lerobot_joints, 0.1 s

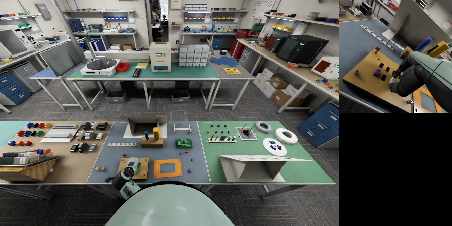R joints -51 -9 111 -30 -78 53, 404 258 63, 2 0 -100, 100 -3 2, 8, tips 19 35 148, 21 72 150, 9 54 76, -14 52 67. Torso joints 750. Base. Head 0 45. Camera 111 0 933, 71 0 -71, 0 -100 0
{"j1.pos": -51.0, "j2.pos": -9.5, "j3.pos": 111.3, "j4.pos": -30.1, "j5.pos": -78.3, "j6.pos": 52.7, "grip.pos": 7, "thumb_x.pos": 19.2, "thumb_y.pos": 35.4, "thumb_z.pos": 148.0, "index_x.pos": 21.2, "index_y.pos": 71.8, "index_z.pos": 149.7, "middle_x.pos": 8.5, "middle_y.pos": 54.2, "middle_z.pos": 75.9, "ring_x.pos": -13.8, "ring_y.pos": 52.1, "ring_z.pos": 67.4, "t1.pos": 750.4, "forward.pos": 0.0, "left.pos": 0.0, "turn_left.pos": 0.0, "pan.pos": 0.1, "tilt.pos": 45.0}

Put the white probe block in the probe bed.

{"j1.pos": -51.0, "j2.pos": -9.5, "j3.pos": 110.9, "j4.pos": -30.1, "j5.pos": -77.9, "j6.pos": 52.9, "grip.pos": 0, "thumb_x.pos": 20.3, "thumb_y.pos": 43.7, "thumb_z.pos": 146.2, "index_x.pos": 22.2, "index_y.pos": 63.2, "index_z.pos": 147.0, "middle_x.pos": 8.5, "middle_y.pos": 53.4, "middle_z.pos": 76.6, "ring_x.pos": -13.8, "ring_y.pos": 52.2, "ring_z.pos": 67.5, "t1.pos": 750.4, "forward.pos": 0.0, "left.pos": 0.0, "turn_left.pos": 0.0, "pan.pos": 0.1, "tilt.pos": 45.1}
